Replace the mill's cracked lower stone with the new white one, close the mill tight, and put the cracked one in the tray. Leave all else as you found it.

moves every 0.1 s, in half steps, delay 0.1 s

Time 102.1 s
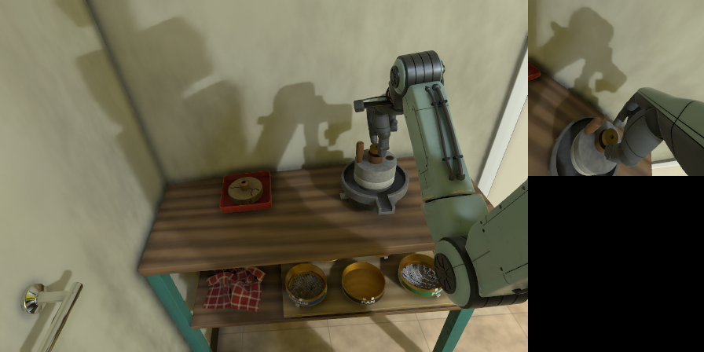C538 R551622423500600500499500600025t517524649i520583650m508552590r487548580e562610320

R476500510t506508500
R488500476t503509499
R500500444t501508499
R512498458t497501500
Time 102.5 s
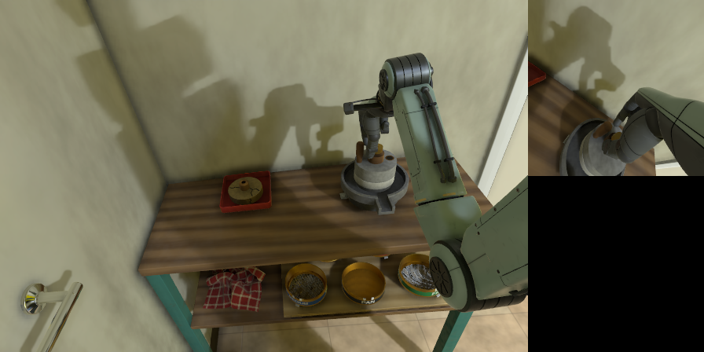C538 R547622420500600500499500600018t524531649i520583650m508552590r487548580e560610319

R519498493t496497500
R527502507t496496500
R530500505i499494499
R529500492i499494499
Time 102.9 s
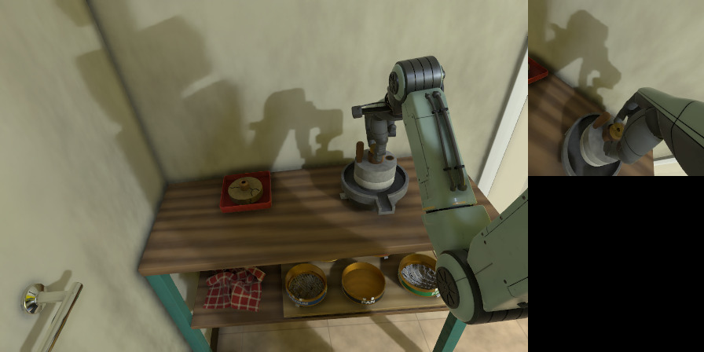C538 R550622418500600500498500600022t520529649i520588651m508552590r487548580e561611315

R524498481i499493499
R516500475i500492499
R509500479i501490499
R511500510i501489498
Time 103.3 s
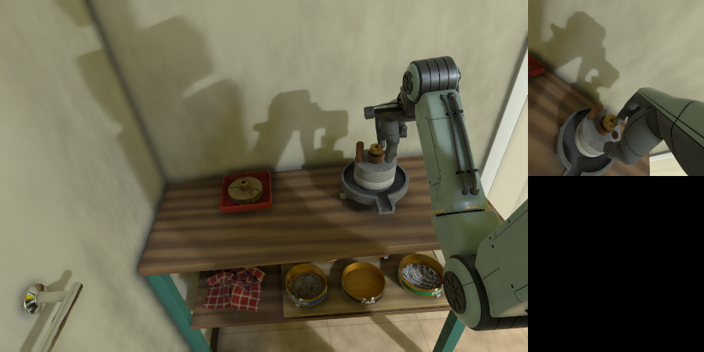C538 R555622415500600501499499600023t520529648i519589651m508552590r487548580e563612313

R514502544i501488498
R498500565
R484500566i500502500
R485500531i499505501
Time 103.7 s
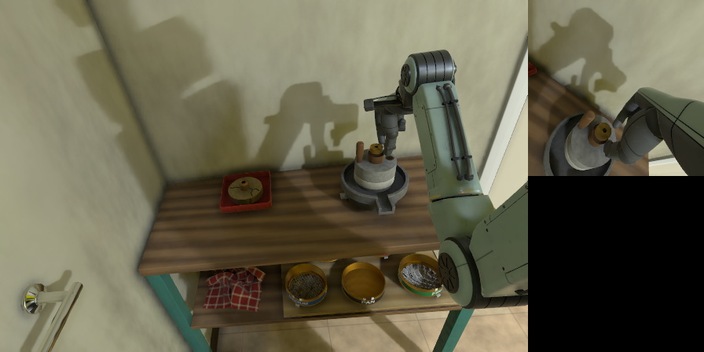C538 R556622424500600500499500600018t519528649i521578649m508552590r487548580e563610320

R490498492i499505501
R486498477t505505500i499503501
R478500479t506504500
R472500489t508503500i500501500
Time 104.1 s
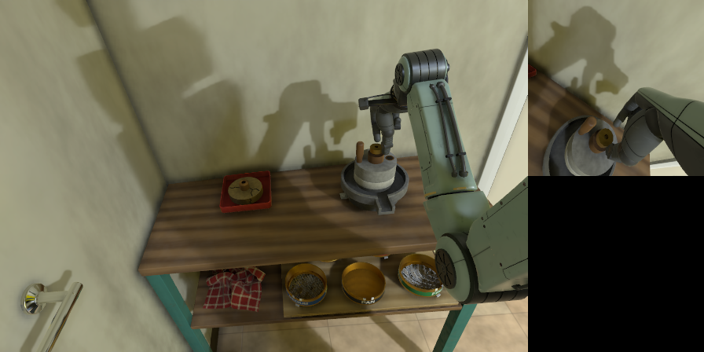C538 R554622424500600500499500600021t515527648i520583650m508552590r487548580e562609321

R468500498t508504500
R471500508t509506500
R475500508t506509499
R488500476t503510499
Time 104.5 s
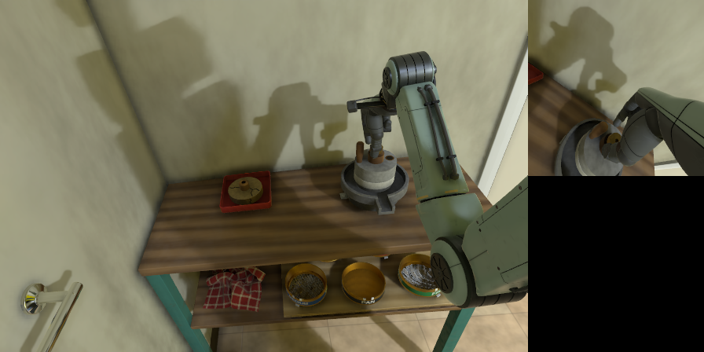C538 R548622423500600500499500600025t521524649i520583650m508552590r487548580e561610320

R500500444
R512500460t497500500
R519498493t496497500
R527502507t496496500
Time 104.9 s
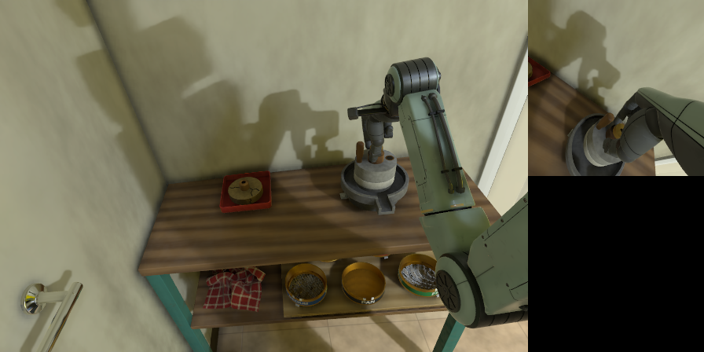C538 R548622417500600501498499600019t523532648i521588651m508552590r487548580e561611314

R530502505i499494499
R529500492i499494499
R524498481i499493499
R516500475i500492499
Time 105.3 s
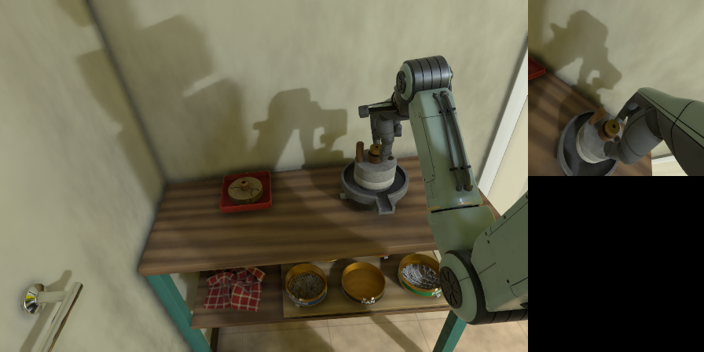C538 R553622417500600500499500600022t520529648i519588650m508552590r487548580e562611315

R509500479i501490498
R511500510i501489498
R514500540i501488498
R510500537
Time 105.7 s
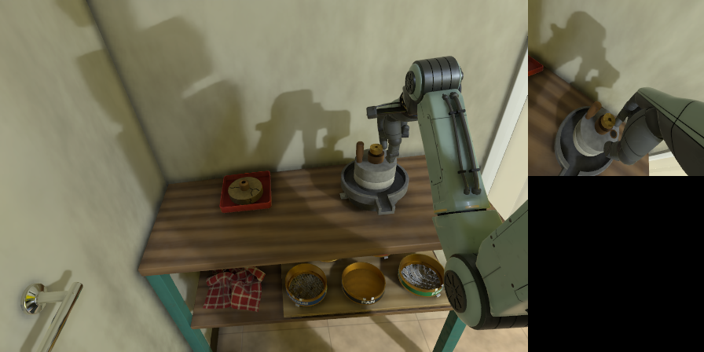C538 R557622417500600500499500600018t520529648i520581649m508552590r487548580e563612313

R504500515i500502501
R502500501i499505501
Ri499505501
hold
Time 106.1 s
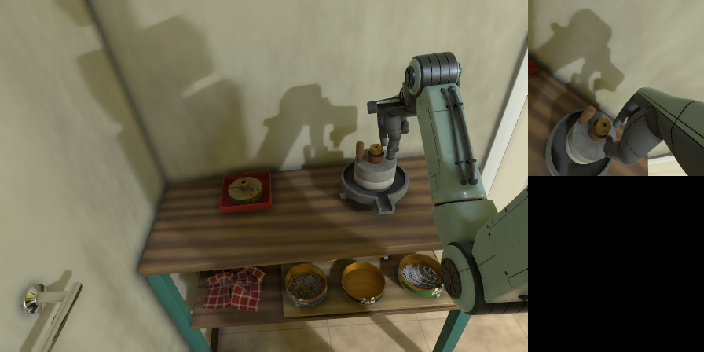C538 R558622420500600500499500600019t520529648i520581650m508552590r487548580e564611317

hold
R488500532i500501500
R479500553
R483500529
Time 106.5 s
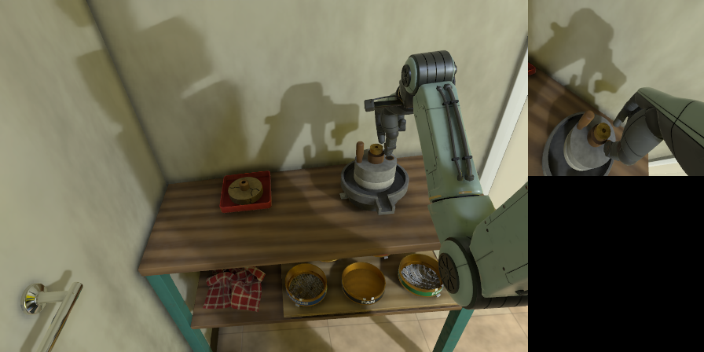C538 R556622425500600500499500600020t519529648i520583650m508552590r487548580e563610319

R490500492
R486500479t505505500
R478500479t506503500
R472500487t507503500
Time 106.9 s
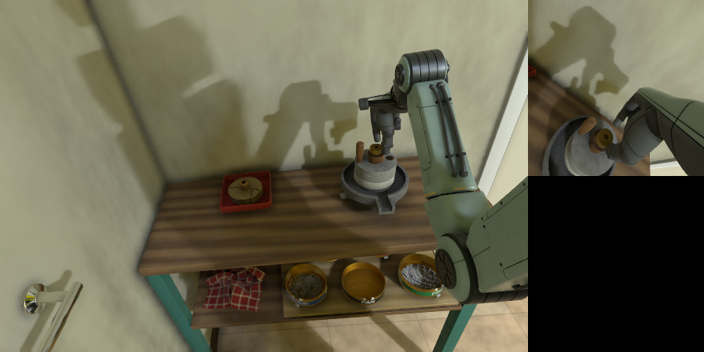C538 R554622424500600500499500600021t515527648i520583650m508552590r487548580e562609321

R468502498t508504500
R471502510t509506500
R476500510t507508500
R488500476t504509499
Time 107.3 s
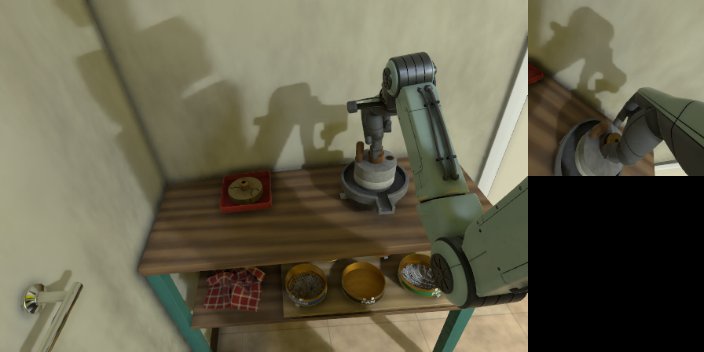C538 R548622424500600500499500600024t522524649i520583650m508552590r487548580e561610320

R500500444t501508499
R512500458t497501500
R519498493t495497500
R525500508
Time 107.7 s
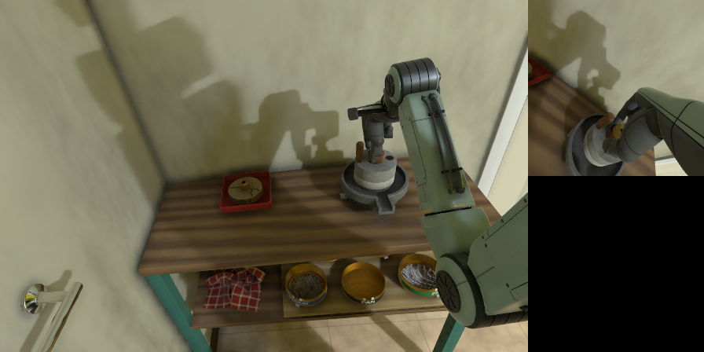C538 R548622416499600501498499600019t523532649i521588651m508552590r487548580e561611314

R530502505i499494499
R529500492i499494499
R524498481i499493499
R514498476i500492499
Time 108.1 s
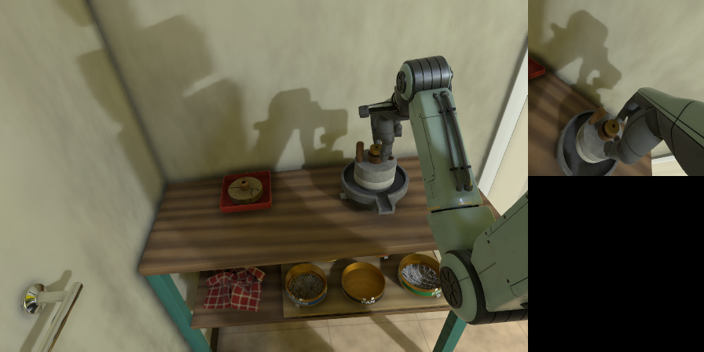C538 R554622417500600500499500600022t520529648i519588650m508552590r487548580e562611315

R509502477i501490499
R513502509i501487498
R513502540i501486498
R484500535
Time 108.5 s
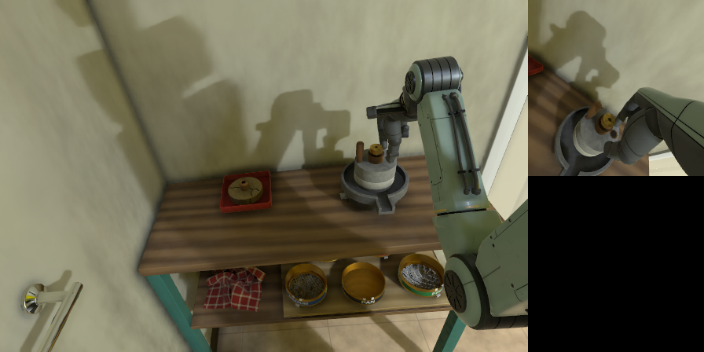C538 R557622417500600500499500600018t520529648i520581650m508552590r487548580e563612313

R456500515500494500500i500502500
R464500503500468500500i499506501
R485498498500440500500i499506501
R502498499500426500500
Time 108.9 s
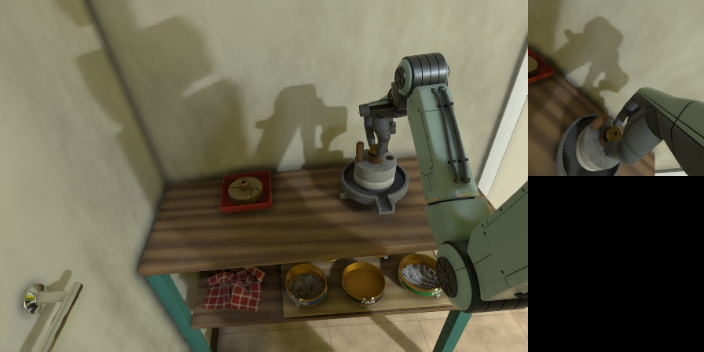C538 R550622420500600499488501599018t520529649i520580649m508552590r487548580e562610318

R504500501501420502500i500501500
R502500501501420502500
R500500500501446502500
R500498500501478502500
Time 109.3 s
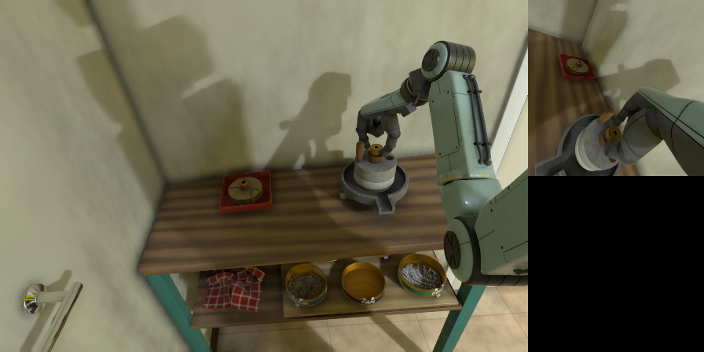C538 R551622420500600500435500576020t520529648i520583650m508552590r487548580e567607326

R501498498500496500500
hold
Rt500501500i500499500
R500502500t500504500i500496500
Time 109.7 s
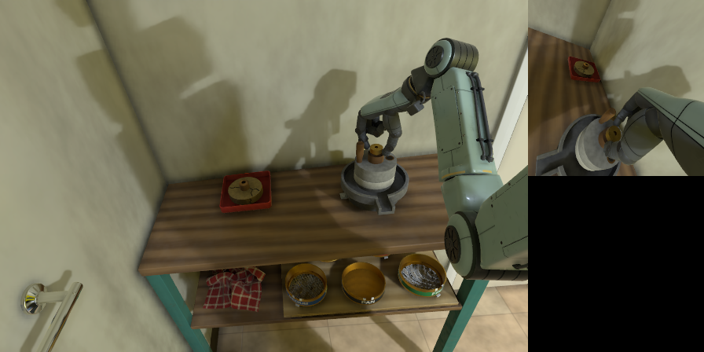C538 R551622420500600500428500570020t520529648i520583650m508552590r487548580e568607328

R500504500t500505500
Ri500495500
Rt500499500i500495500
Ri500498500
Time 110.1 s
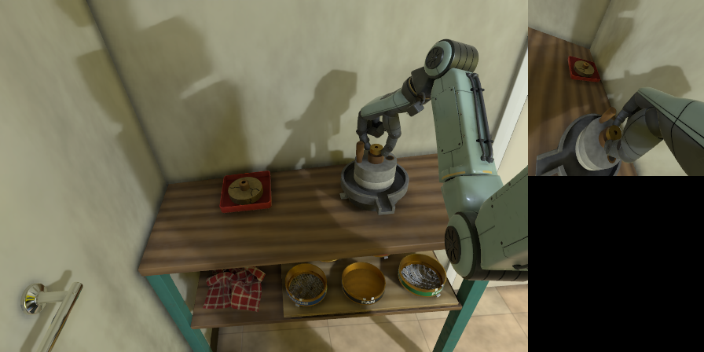C538 R551622420500600500429500570015t520532649i520580650m508552590r487548580e568607328

Rt501514496i502487496m500500498r500500499
Rt503532490i505471489m500500496r500500497
Rt503534488i505469487r500500496
R499500498t504535487i506468486m500500496
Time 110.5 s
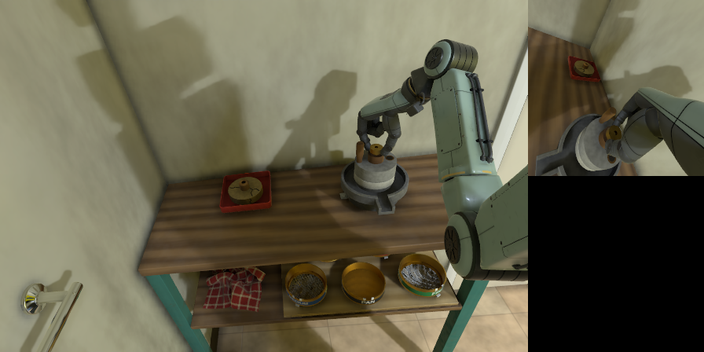C538 R551623420500600500429500570012t519533648i521577650m508552587r487548578e568607328

Rt505538485i507464484m500500496r500500497
R500500500500512500500t507542482i508460481r500500497
R500500500500524500500t507543481i508459479m500500496r500500497
R500500500500530500500m500500496r500501497
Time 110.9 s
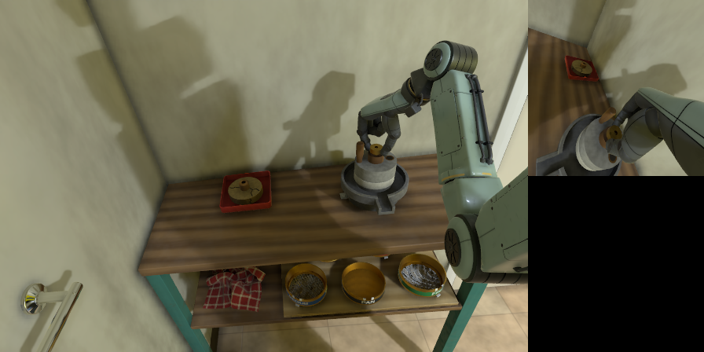C538 R551623420500600500433500574011t518534648i521576649m508552583r487548574e568607327

R500500500500534500500r500501497
R500500500500534500500t509543480m500500497r500501497
R500500500500532500500t511543481i507459479m500501497r500501497
R502500499499532498500
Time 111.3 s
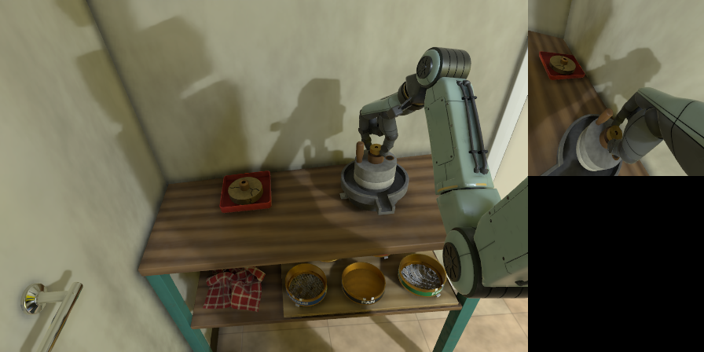C538 R550623420499600500453500588010t514535648i522576649m508553578r487550570e566609322

R502498501499534498500
R502500501500534500500t514543480m500501499r499502499
R502500499502534499500
R504498499501534498500
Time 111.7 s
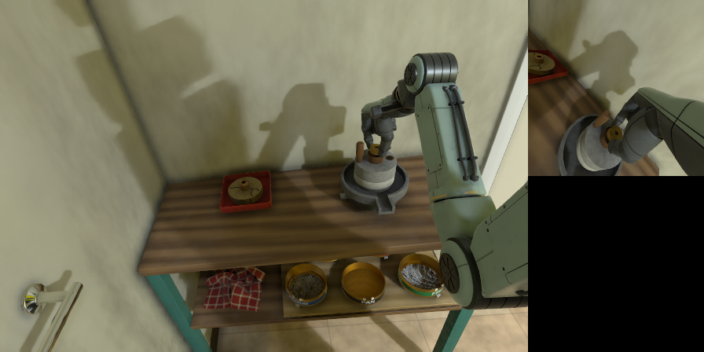C538 R550623420499600500476500597011t514535648i522576649m508554576r486551568e564610319

R504498499499532498500
R504500501500522500500t516544480i507460480
R504498499500510500500
R506498498
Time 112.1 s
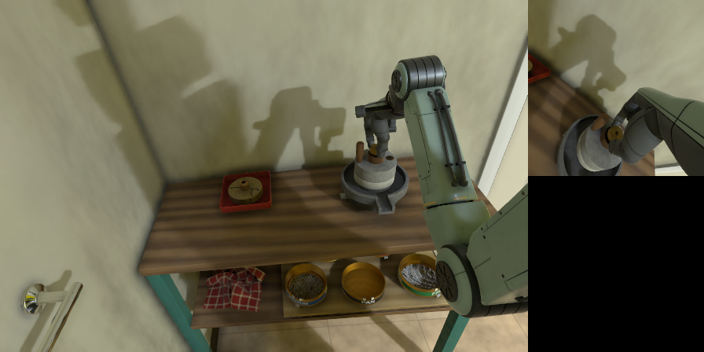C538 R550623420500600500494500600011t512535647i522576649m508554576r486552568e562611317

Rt519544480
Rt517539484i505465484
Rt506517496i501485495
R508498500t489498500i501500500
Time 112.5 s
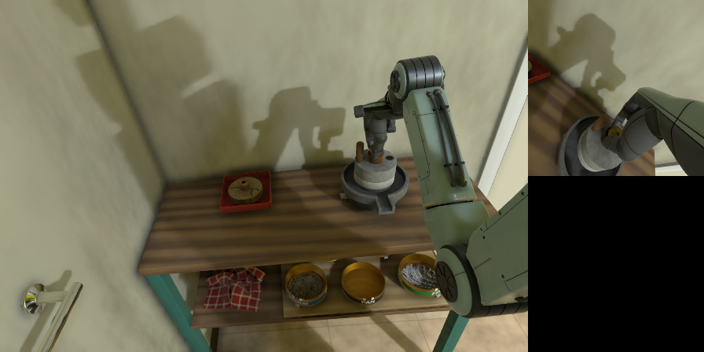C538 R550623420500600500494500600009t524537648i522576649m508554576r486552568e562611317

R508496500t489497500i500501500
R508496500
R506496500t496499499i499500500
R502496499t498499499i500500499
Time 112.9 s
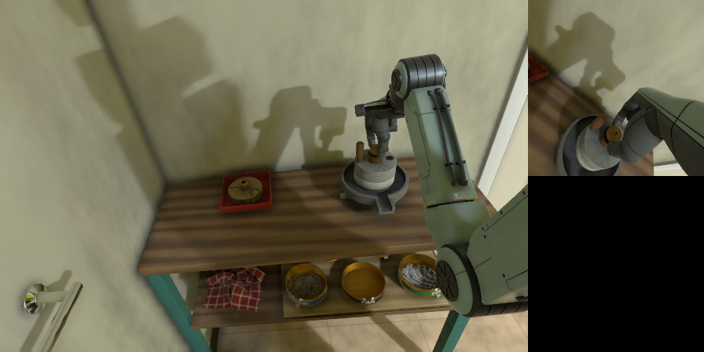C538 R551622420500600500495500600016t513532648i522580650m508554576r486552568e562611317

R499478498t500494500i499505500m500499503r500499502
R499456498t504491501i499510500m500499507r501497507
R499448496t505489501i498514500m500500507r501497508
R500452492t505490501i498513500m500500507r500498508
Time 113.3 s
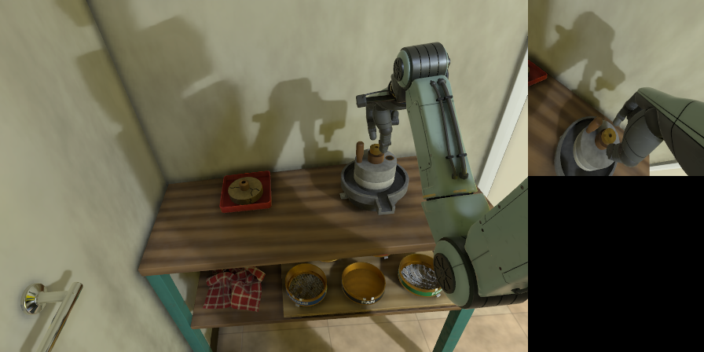C538 R551616420500600500495500600025t515526648i521587650m508553581r486550572e562610320

R505454470t503492500m500499506r500499505
R513456447t502496500i500502500m500499505r500500503
R513464441i500499500r500500502
R510474450m500500502
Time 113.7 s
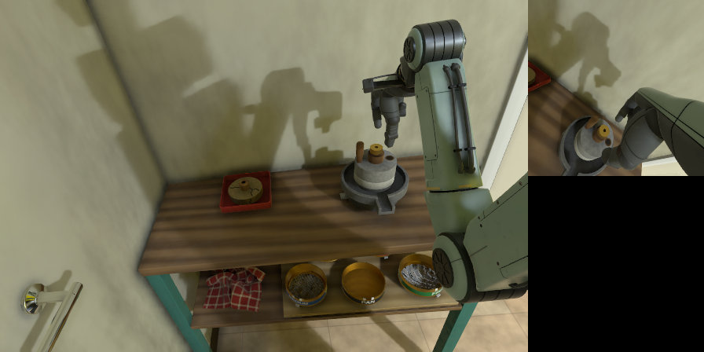C538 R552607414500600501495499600038t519517649i519597650m508552588r487548578e562609322

R505486472
R502496491
hold
hold
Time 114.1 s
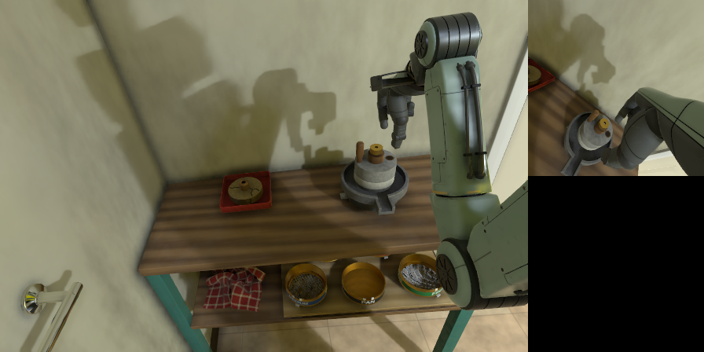C538 R554603407500600501495499600038t519517649i519596650m508552590r486548579e562610319

hold
hold
hold
hold
hold
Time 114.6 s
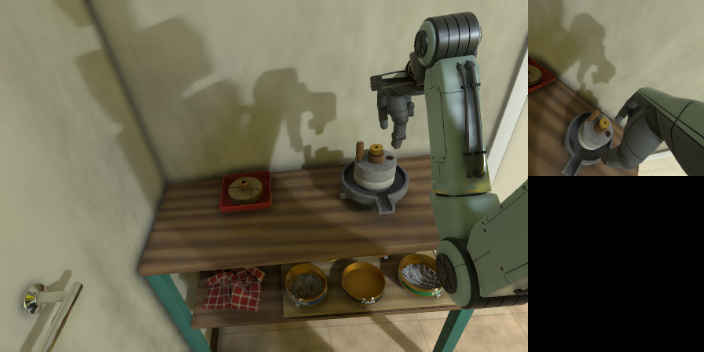C538 R554603407500600500495500600038t519517649i519596650m508552590r486548579e562610320

hold
hold
hold
hold
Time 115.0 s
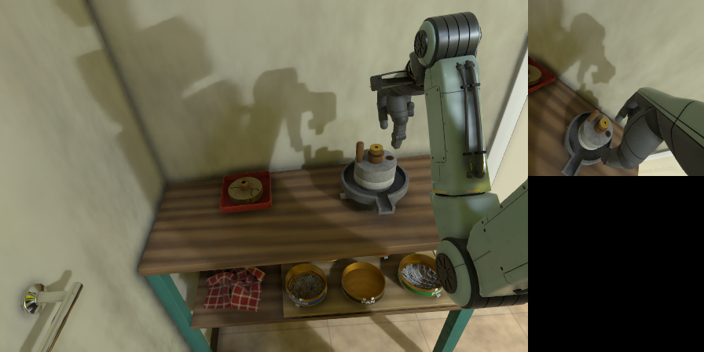C538 R554603407500600500495500600038t519517649i519596650m508552590r486548579e562610320

hold
hold
hold
hold
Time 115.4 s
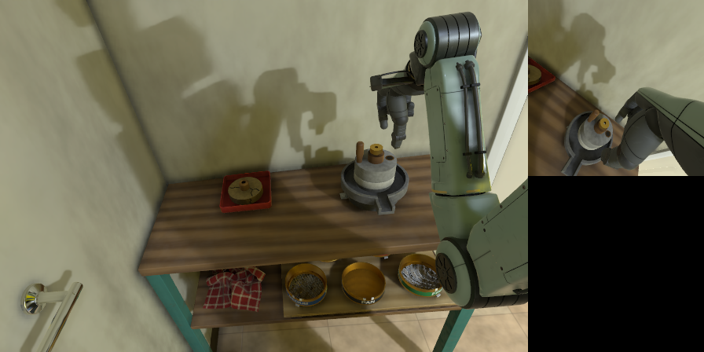C538 R554603407500600500495500600038t519517649i519596650m508552590r486548579e562610320

done
